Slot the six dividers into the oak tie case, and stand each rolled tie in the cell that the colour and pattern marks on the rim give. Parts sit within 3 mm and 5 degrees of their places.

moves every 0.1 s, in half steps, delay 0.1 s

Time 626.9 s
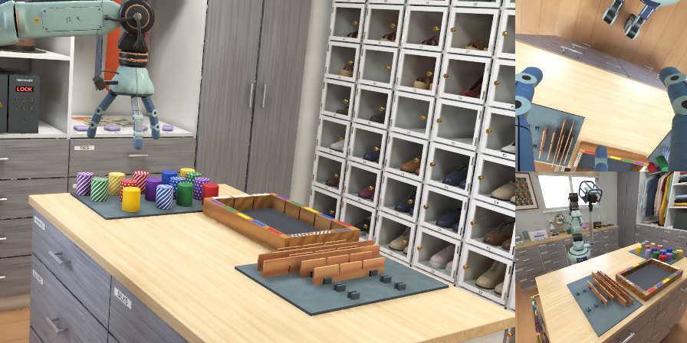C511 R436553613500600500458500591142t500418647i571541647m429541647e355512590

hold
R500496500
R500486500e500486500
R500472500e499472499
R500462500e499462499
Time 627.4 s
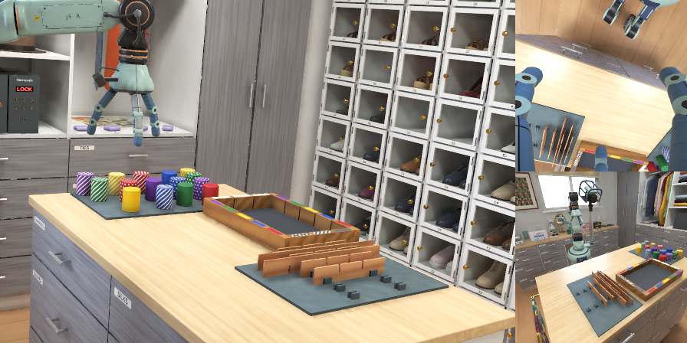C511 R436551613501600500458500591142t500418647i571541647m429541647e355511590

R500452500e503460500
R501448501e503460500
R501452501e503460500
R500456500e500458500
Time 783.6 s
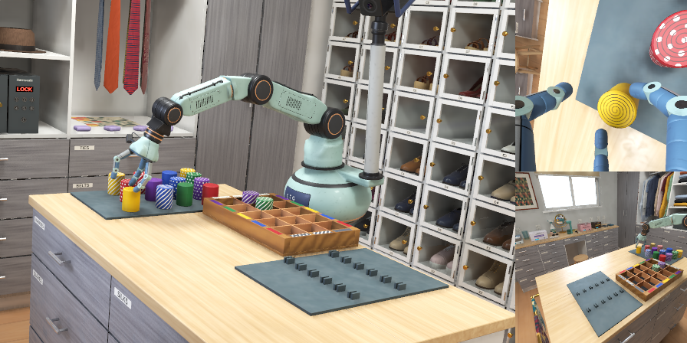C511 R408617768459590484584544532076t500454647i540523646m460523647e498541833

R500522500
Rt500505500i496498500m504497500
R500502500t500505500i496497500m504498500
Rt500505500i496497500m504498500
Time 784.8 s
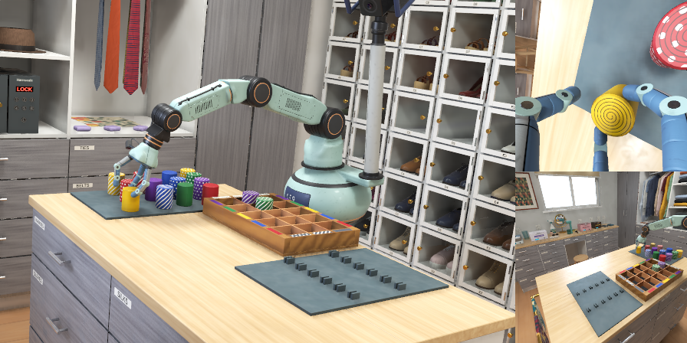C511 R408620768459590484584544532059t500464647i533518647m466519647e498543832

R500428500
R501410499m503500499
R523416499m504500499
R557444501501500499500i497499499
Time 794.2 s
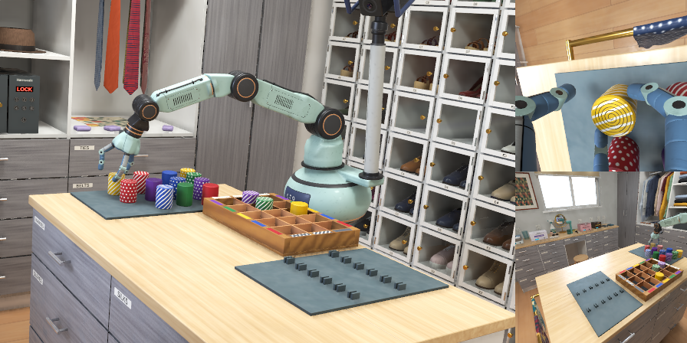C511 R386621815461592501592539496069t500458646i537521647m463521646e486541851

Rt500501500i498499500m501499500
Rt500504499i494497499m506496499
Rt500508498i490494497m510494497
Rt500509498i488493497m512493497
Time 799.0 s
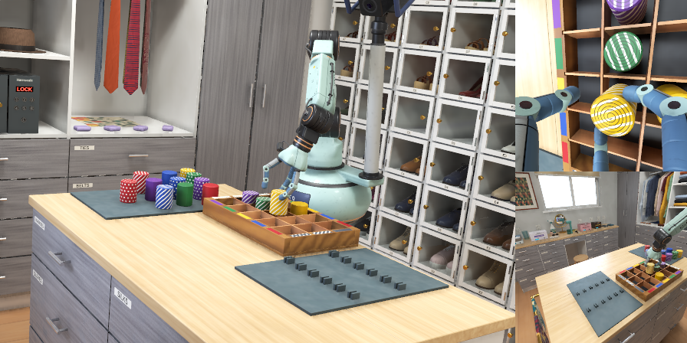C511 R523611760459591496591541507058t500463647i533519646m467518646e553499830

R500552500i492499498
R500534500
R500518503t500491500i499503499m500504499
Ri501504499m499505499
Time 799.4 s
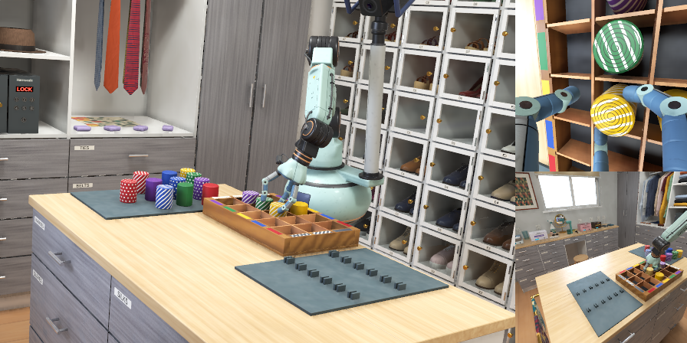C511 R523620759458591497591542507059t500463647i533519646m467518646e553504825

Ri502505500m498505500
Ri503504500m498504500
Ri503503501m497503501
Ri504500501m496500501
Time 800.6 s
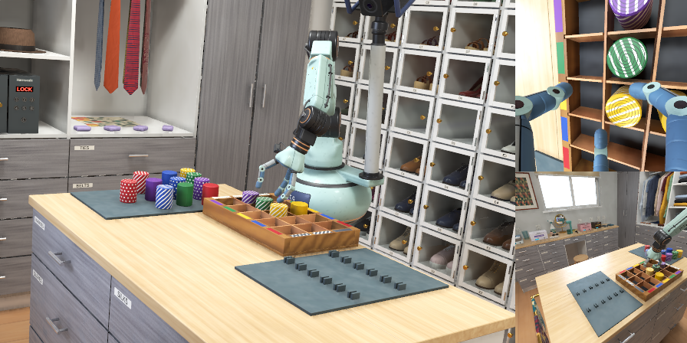C511 R519610761459591496591542507076t500454646i540523647m460523647e552500830

R402490527
R395500528500504500500
R398500528500504500500
R396500530500504500500
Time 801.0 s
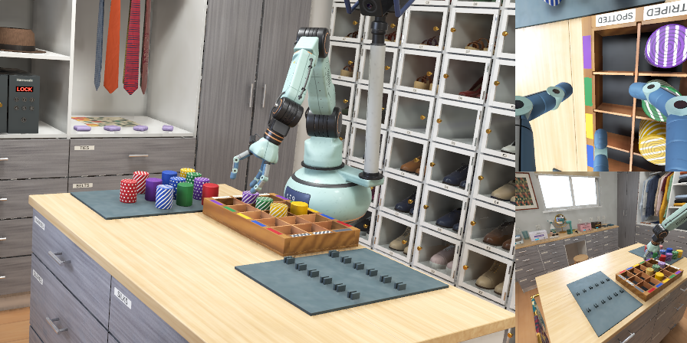C511 R498607767459591498591541504076t500454646i540523647m460523647e544498835

R395500531500504500500
R396500530
R398500528500502500500
R398500528500504500500
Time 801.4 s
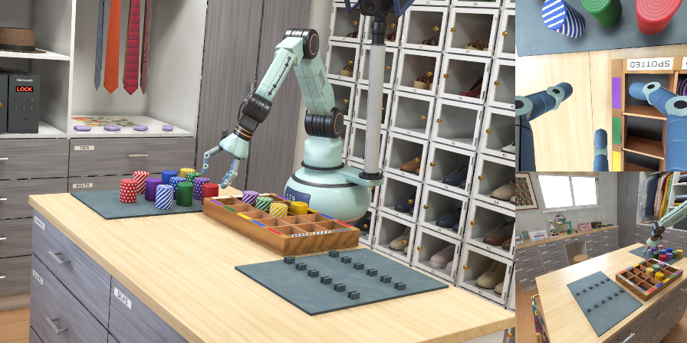C511 R474607774460592499592540502076t500454646i540523647m460523647e534500837

R398500528500504500500
R398500528500504500500
R396500530
R394500530499504501500
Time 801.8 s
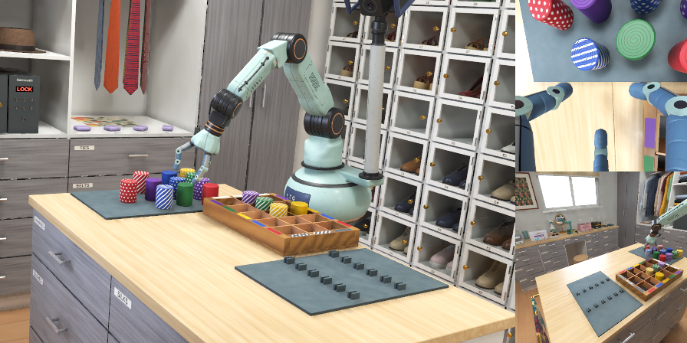C511 R452607780461592500592539500076t500454646i540523647m460523647e524504839

R398500528499504501500
R398500528501504501500
R398500528501504501500
R395500528500504500500
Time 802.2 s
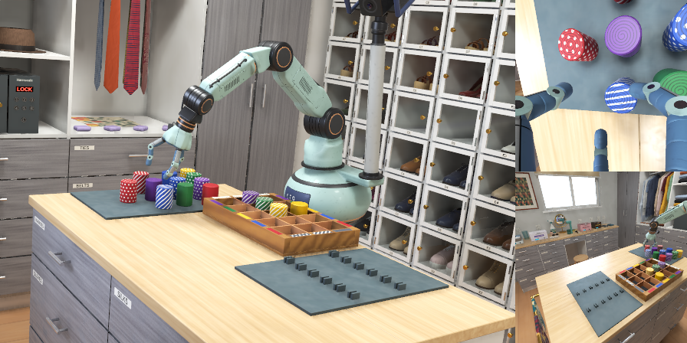C511 R429607787461592501592539497076t500454646i540523647m460523647e512512840

R396500530
R402504527499502501500
R412510525499504501500
R441524517
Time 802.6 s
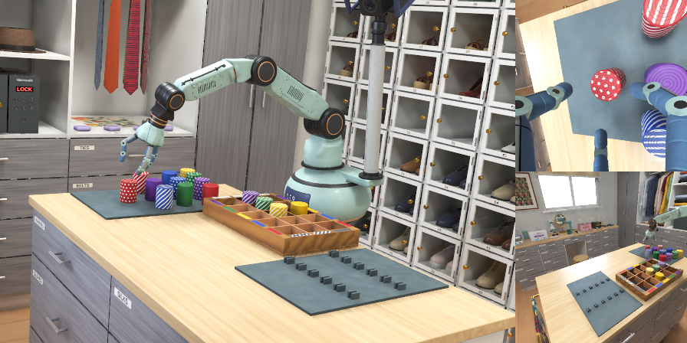C511 R407608793462592502592539495076t500454646i540523647m460523647e500526841

R471532508
R490520502
R497506500
hold
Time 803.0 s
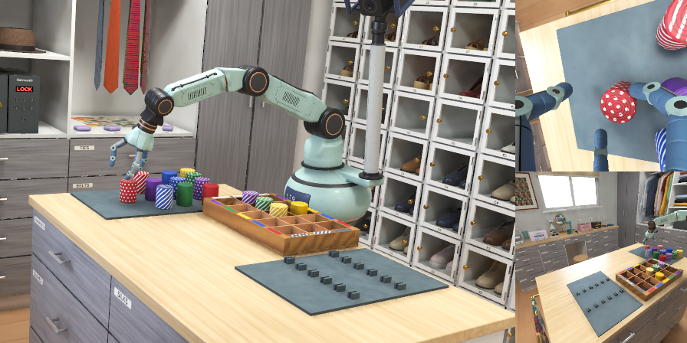C511 R400612795461592502592539494076t500454646i540523647m460523647e494535841

hold
R501516499
R501530499
R500538500
R500534500t500505500i496497500m505498500
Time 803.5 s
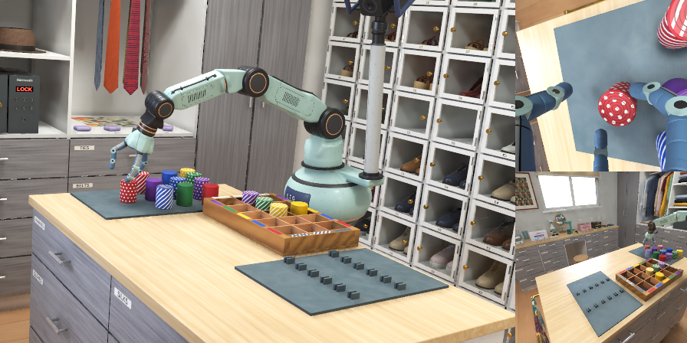C511 R400616795461592502592539494076t500454646i540523647m460523647e494536841

R500522500
Rt500505500i495497500m505498500
Rt500505500i495498500m505497500
Rt500502500i499500500m501499500
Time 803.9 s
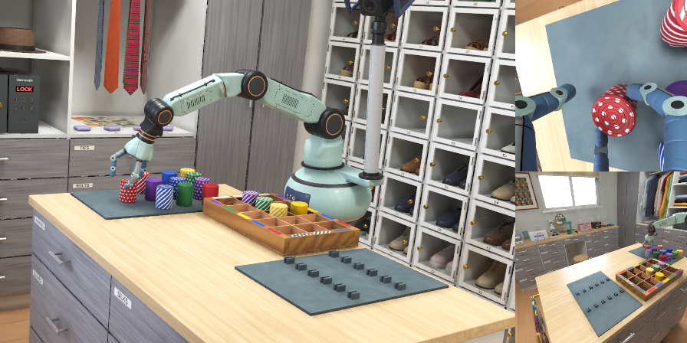C511 R400621795461592502592539494067t500458647i536520647m464521647e493538840

Rt500504500i495497499m505497499
Rt500507498i491494497m509494497
Rt500509498i488493497m512493497
R500500500
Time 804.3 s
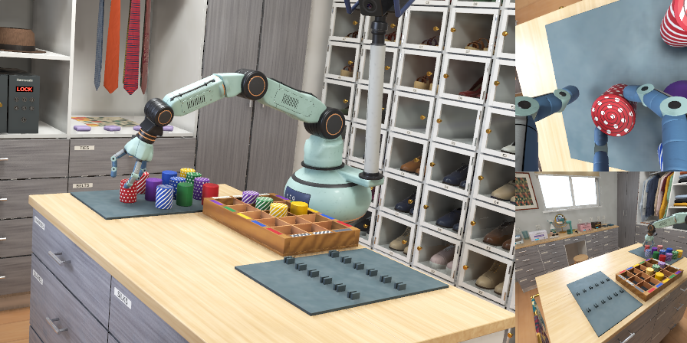C511 R400621795461592502592539494061t500462647i533519647m466519647e493538840

Rt500496502i499503501m501502501
Rt500494502m501504501
R500482500i499505501m501505501
R500454500m502503500
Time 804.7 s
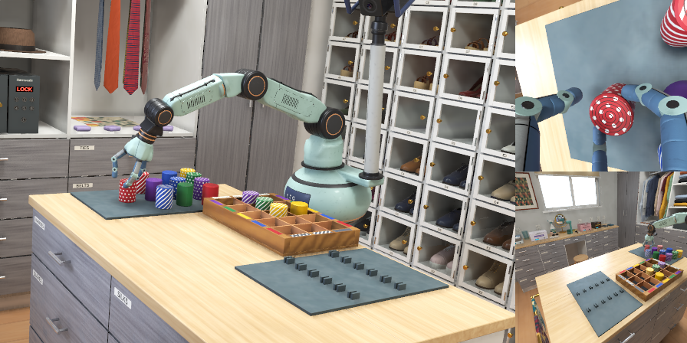C511 R400621795461592502592539494058t500465647i533518647m466518647e493538840

R500424500m503501500
R500404500i498500499m503500499
R521414486i497499499
R554448468m503499499
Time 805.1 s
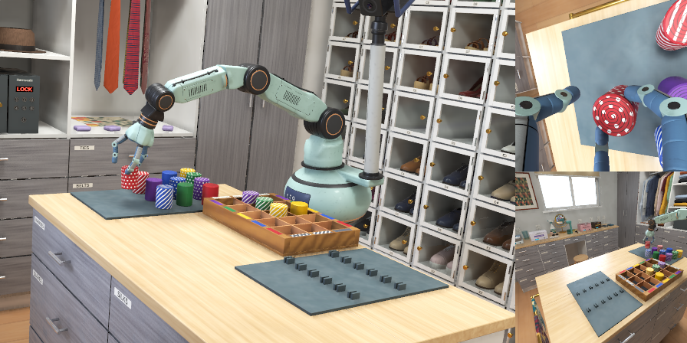C511 R400605795461592502592539494061t500463647i534521647m466521647e495532842

R579474453m503499499
R591490445i496498499m504498499
R594498445501498499500
R595500444i496498499m504498499
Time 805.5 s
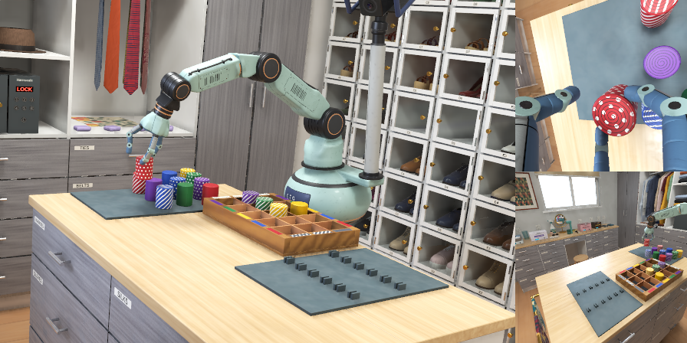C511 R416598786461592502592539494060t500463647i534520647m467520647e505521839

R595500444i496498499
R593502444i495498499
R593500444500498500500
R595500444i495498499m505498500
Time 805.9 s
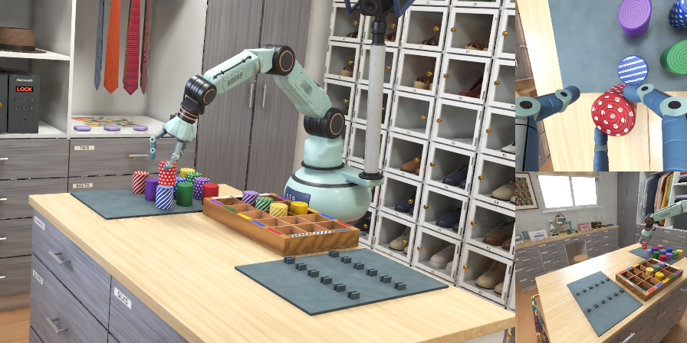C511 R436598773461592502592539495060t500463647i533519647m467519646e515515834

R594500445
R591500445i495498499
R593500444
R595500444501498499500i494499499m506499499
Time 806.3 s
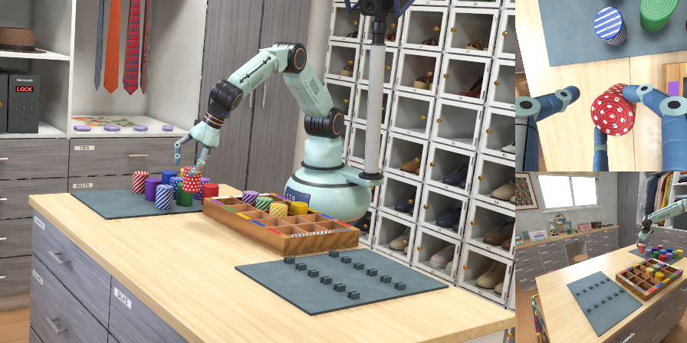C511 R457598761460592502592540496059t500463647i533518647m467518647e525512829

R594500445
R591500445m506499498
R593500444499498499500
R593500444i493499499
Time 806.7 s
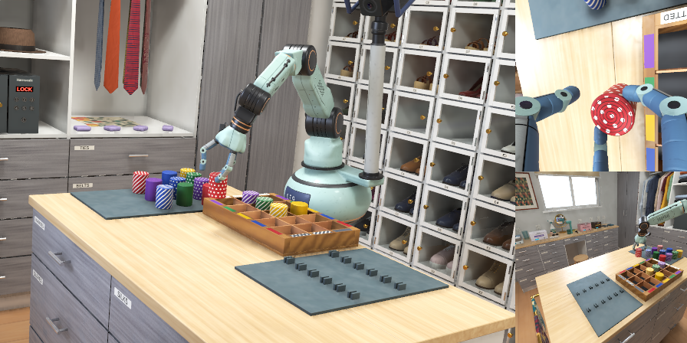C511 R478598748461592502592539497059t500463647i533518647m467518647e534513823

R593500444
R595502444m506500499
R593500444500498500500
R594500442
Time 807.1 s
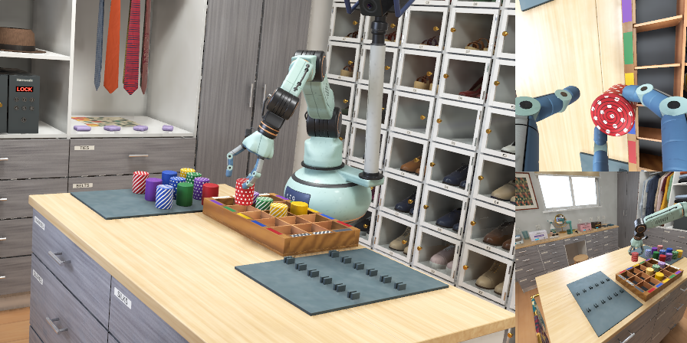C511 R499598736461592501592539497059t500463647i533518647m467518646e543517816

R593500444i493499499
R593500447m507500499
R584508450
R569520458500498500500i492499499
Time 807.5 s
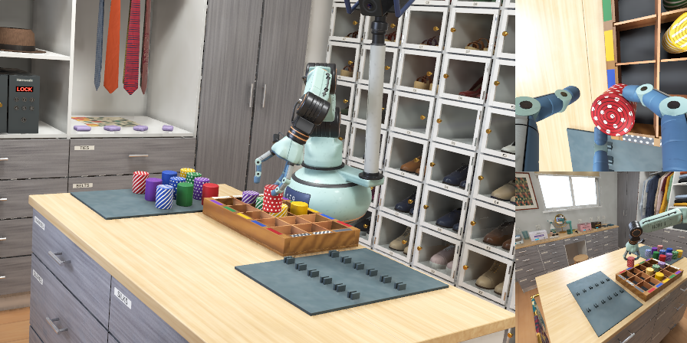C511 R519598724461592501592539498059t500463647i533518647m467518647e553527808

R544530473
R522538488
R504532498
Ri492499498
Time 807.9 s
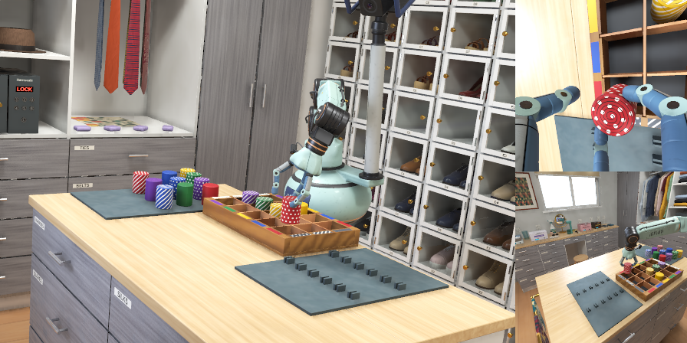C511 R530604717461592501592539499059t500463647i533519647m467519647e559537803

hold
R500500500m508499498
Ri492499498
R500514500499500501500
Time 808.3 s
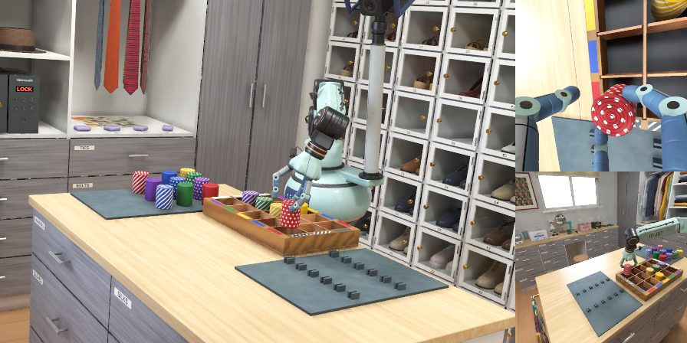C511 R530606717461592501592539499059t500463647i532518647m467519647e559537803

R500536500497500503500m508498498
R501550499497500503500
R500556500
R500546500
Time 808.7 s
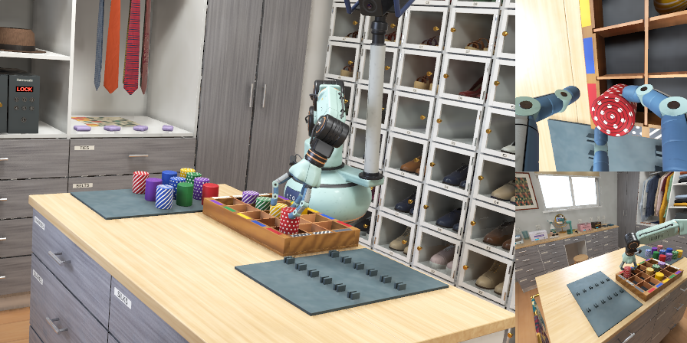C511 R530613717459591500591541498059t500463647i532518647m467519646e559539802

R500530500t500499500i493500499m507499499
R500514500t500492500i500504499m500504499
Ri501505499m499504499
Ri502505499m498505499
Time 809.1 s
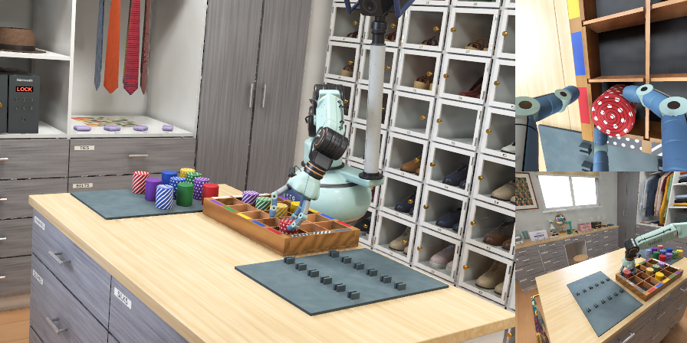C511 R530620717459591500591541498061t500461647i533519646m467519646e559541801

Rt500497500i503504500m498504500
Ri504502500m497503500
Ri504500501m496500501
Ri504499501
